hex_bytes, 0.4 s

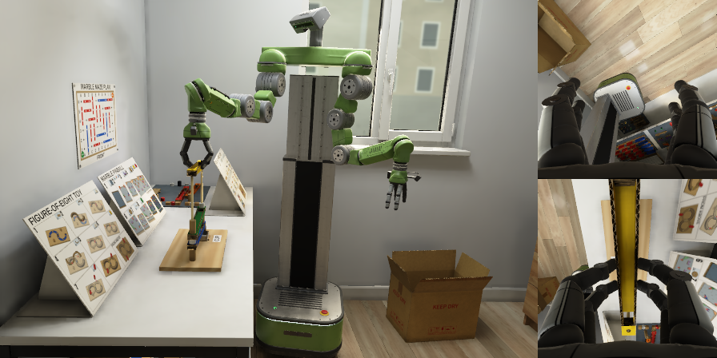R -243 267 1362, 0 100 -8, -100 0 -5, 23, tips 18 -20 145, 18 19 146, -18 19 146, -18 -20 146. L 578 464 1672, 0 100 0, -52 0 -85, 126, tips 18 74 147, 18 -74 147, -18 -74 147, -18 74 147. Base. Camera 1350, 1 22 98, 100 -4 0

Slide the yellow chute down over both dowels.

7FA7F7842800800800EEF800800800800800800800800800800800800800800800800800800000800800800800800800800800800800800800800800800
